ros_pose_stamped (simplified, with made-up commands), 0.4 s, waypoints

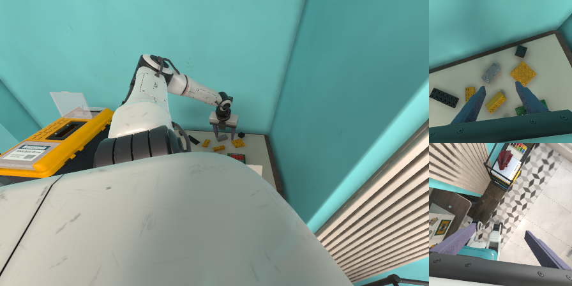R 343 -144 419, 0 0 -100, 0 -100 0, 128. L 347 730 78, 18 29 -94, 85 -53 0, 77. Base. Head 73 40. Camera 94 81 607, 22 74 -64, 96 -29 0
right_pose: {position: {x: 0.3433, y: -0.1442, z: 0.4191}, orientation: {x: -1.000, y: 0.000, z: 0.000, w: 0.001}}
right_gripper: {position: 0.1280}
left_pose: {position: {x: 0.3467, y: 0.7304, z: 0.0785}, orientation: {x: -0.862, y: -0.476, z: -0.150, w: 0.085}}
left_gripper: {position: 0.0775}
base: {forward: 0.0000, left: 0.0000, turn_left: 0.000}
head: {pan: 1.280, tilt: 0.694}

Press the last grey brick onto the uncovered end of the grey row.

right_pose: {position: {x: 0.3433, y: -0.1440, z: 0.4190}, orientation: {x: -1.000, y: 0.000, z: 0.000, w: 0.001}}
left_pose: {position: {x: 0.3530, y: 0.7720, z: 0.0670}, orientation: {x: -0.712, y: -0.680, z: -0.125, w: 0.120}}
base: {forward: -0.0001, left: 0.0000, turn_left: 0.000}
